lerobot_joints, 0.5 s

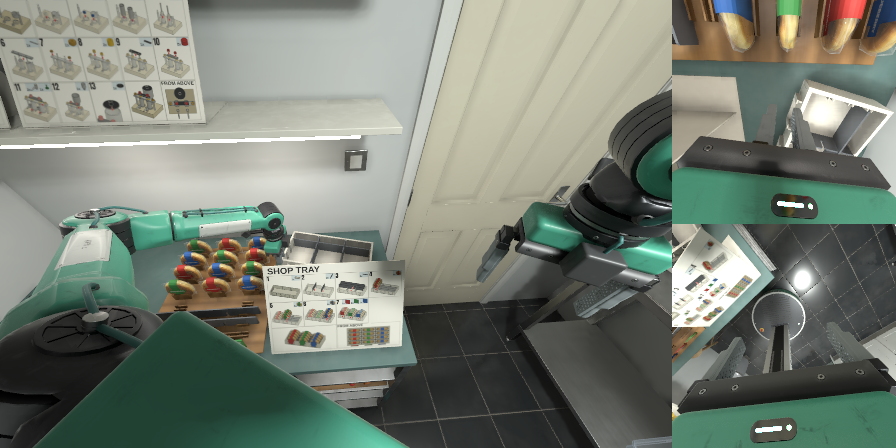R joints 108 41 -81 126 -66 98 -92, 403 -131 525, 0 0 -100, 0 -100 0, 110. L joints 51 68 -74 96 72 -70 -39, 523 462 130, 1 1 -100, 93 36 1, 20. Torso joints 872. Base. Head 26 43. Camera 130 38 808, 66 32 -68, 44 -90 0
{"right_j1.pos": 108.3, "right_j2.pos": 40.9, "right_j3.pos": -81.0, "right_j4.pos": 126.3, "right_j5.pos": -66.3, "right_j6.pos": 98.2, "right_j7.pos": -91.8, "right_grip.pos": 100, "left_j1.pos": 50.6, "left_j2.pos": 67.6, "left_j3.pos": -74.3, "left_j4.pos": 96.1, "left_j5.pos": 72.1, "left_j6.pos": -70.2, "left_j7.pos": -39.1, "left_grip.pos": 18, "t1.pos": 871.5, "forward.pos": 0.0, "left.pos": 0.0, "turn_left.pos": 0.0, "pan.pos": 26.1, "tilt.pos": 43.0}

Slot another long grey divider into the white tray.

{"right_j1.pos": 108.2, "right_j2.pos": 40.9, "right_j3.pos": -81.1, "right_j4.pos": 126.2, "right_j5.pos": -66.4, "right_j6.pos": 98.2, "right_j7.pos": -91.9, "right_grip.pos": 100, "left_j1.pos": 44.0, "left_j2.pos": 85.2, "left_j3.pos": -74.2, "left_j4.pos": 108.7, "left_j5.pos": 75.5, "left_j6.pos": -62.6, "left_j7.pos": -38.5, "left_grip.pos": 24, "t1.pos": 871.5, "forward.pos": 0.0, "left.pos": 0.1, "turn_left.pos": 0.0, "pan.pos": 26.0, "tilt.pos": 42.9}
